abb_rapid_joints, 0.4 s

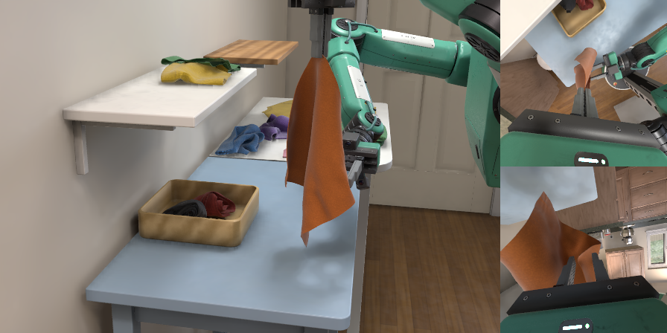R joints 101 -6 -113 104 -19 -28 -56, 428 338 964, 17 96 -20, -98 18 1, 32. L joints 145 57 -112 102 123 -109 0, 473 348 1202, 0 1 -100, -70 -71 -1, 2. Torso joints 536. Base. Camera 376 1408 1328, 19 -93 -31, -98 -21 1
T_ROB_R: MoveAbsJ [101.2,-5.6,-112.6,103.7,-19.0,-27.9,-56.2], vmax, fine, tool0;
T_ROB_R: g_MoveTo 32.5;
T_ROB_L: MoveAbsJ [145.3,57.0,-112.3,101.9,123.0,-108.8,-0.3], vmax, fine, tool0;
T_ROB_L: g_MoveTo 1.8;
Set_torso [536.0];
Set_base [0.0,0.0,0.0];

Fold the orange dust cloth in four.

T_ROB_R: MoveAbsJ [100.9,-6.4,-112.6,102.7,-18.8,-27.8,-56.2], vmax, fine, tool0;
T_ROB_L: MoveAbsJ [145.3,57.0,-112.3,101.8,123.0,-108.8,-0.2], vmax, fine, tool0;
T_ROB_L: g_MoveTo 1.4;
